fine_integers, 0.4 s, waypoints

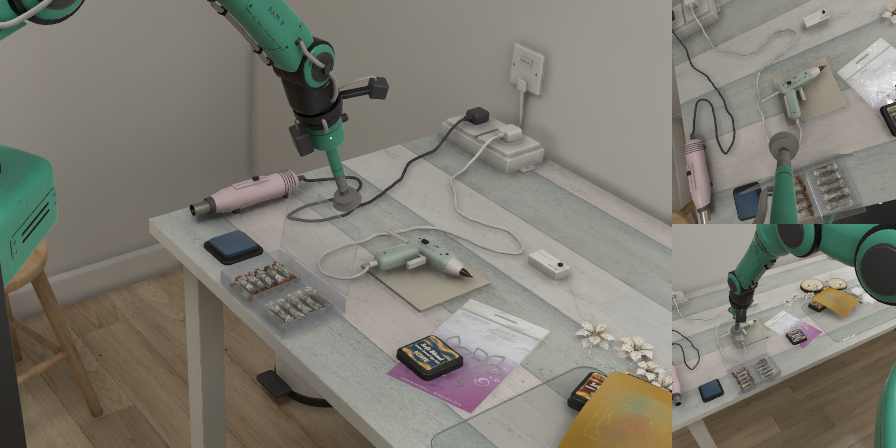R 600 -342 894, 31 -20 -93, -84 -51 -18, 40. Camera -827 -543 1702, 85 13 -51, 17 -99 3
59984,-34223,89359,26495,-15555,5885,4000

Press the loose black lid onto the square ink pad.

59994,-34205,87109,26488,-15563,5924,4000
